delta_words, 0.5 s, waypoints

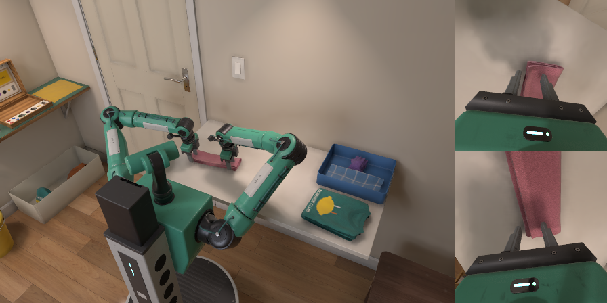R -45 1135 1313, 6 99 14, 33 -15 93, 42. L -236 1136 1384, 6 99 16, 35 -17 92, 42. Base. Camera 1952, -3 63 78, 100 5 0

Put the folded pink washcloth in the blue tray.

R down 22 tipaway 0 L down 22 tipaway 0 B500500500
